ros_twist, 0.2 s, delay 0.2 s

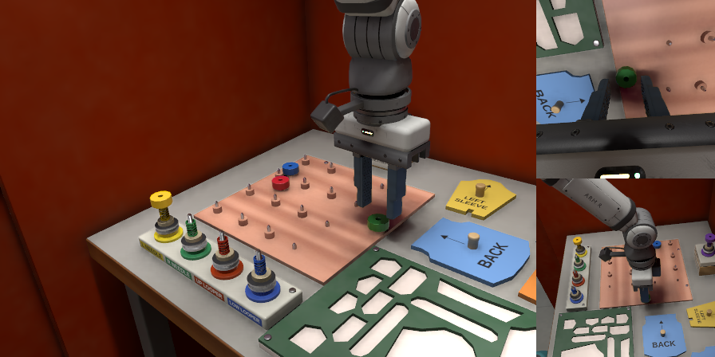R 573 -229 42, 0 0 -100, 58 82 0, 37. Base. Camera 7 -243 368, 86 25 -45, 23 -97 -9

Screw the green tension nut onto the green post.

twist: {linear: {x: 0.001, y: 0.000, z: -0.052}, angular: {x: 0.00, y: -0.04, z: 0.05}}
gripper: {position: 0.037}
cmd_vel: {linear: {x: 0.000, y: 0.000}, angular: {z: 0.00}}
